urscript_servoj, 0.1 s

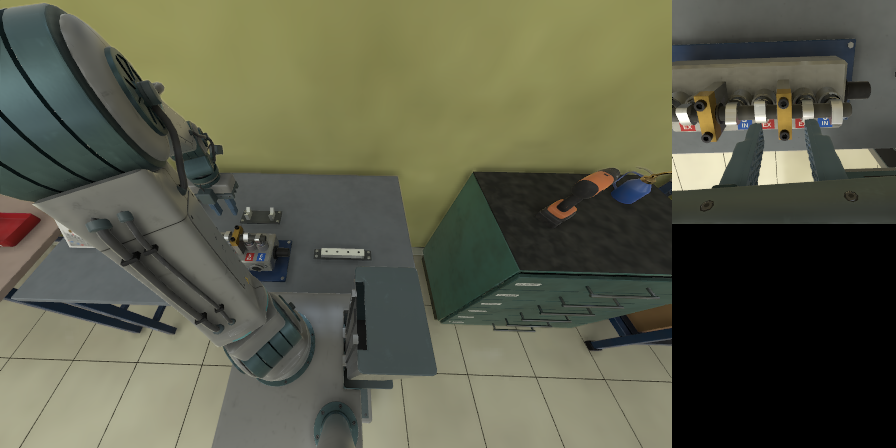R joints 44 7 -17 124 3 50 -155, 249 -323 266, 0 0 -100, -100 -5 0, 34. Torso joints 605. Base. Head -89 54. Camera -75 77 766, 1 -58 -81, -100 -2 0
servoj([0.7641, 0.1251, -0.2973, 2.1559, 0.0501, 0.8680, -2.7108])
rq_move(176)
set_torso([0.605])
set_base([0.000, 0.000, 0.0000])
set_head([-1.5474, 0.9472])

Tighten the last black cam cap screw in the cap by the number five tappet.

halt
